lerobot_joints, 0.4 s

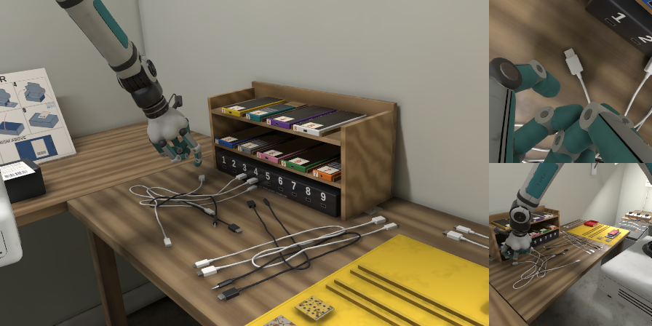R joints -33 31 110 151 -21 -18, 577 285 64, 38 4 -92, -20 -97 -13, 35, tips 0 -29 138, -21 7 90, 20 28 147, 13 4 115, 9 -7 116. Torso joints 641. Base. Camera 159 -779 459, 45 82 -34, 86 -50 -7
{"j1.pos": -33.0, "j2.pos": 31.1, "j3.pos": 110.1, "j4.pos": 150.7, "j5.pos": -20.5, "j6.pos": -18.4, "grip.pos": 22, "thumb_x.pos": 0.0, "thumb_y.pos": -28.9, "thumb_z.pos": 137.7, "index_x.pos": -20.8, "index_y.pos": 6.9, "index_z.pos": 90.4, "middle_x.pos": 20.3, "middle_y.pos": 27.9, "middle_z.pos": 147.1, "ring_x.pos": 13.0, "ring_y.pos": 4.0, "ring_z.pos": 114.9, "little_x.pos": 9.3, "little_y.pos": -7.0, "little_z.pos": 115.5, "t1.pos": 640.8, "forward.pos": 0.0, "left.pos": 0.0, "turn_left.pos": 0.0}

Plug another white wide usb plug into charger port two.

{"j1.pos": -32.6, "j2.pos": 30.3, "j3.pos": 109.0, "j4.pos": 159.4, "j5.pos": -24.1, "j6.pos": -27.9, "grip.pos": 23, "thumb_x.pos": 0.0, "thumb_y.pos": -29.8, "thumb_z.pos": 138.2, "index_x.pos": -20.6, "index_y.pos": 6.3, "index_z.pos": 94.0, "middle_x.pos": 20.1, "middle_y.pos": 27.9, "middle_z.pos": 147.0, "ring_x.pos": 9.8, "ring_y.pos": -10.3, "ring_z.pos": 102.0, "little_x.pos": 16.1, "little_y.pos": 4.7, "little_z.pos": 99.1, "t1.pos": 640.8, "forward.pos": 0.2, "left.pos": 0.1, "turn_left.pos": 0.0}
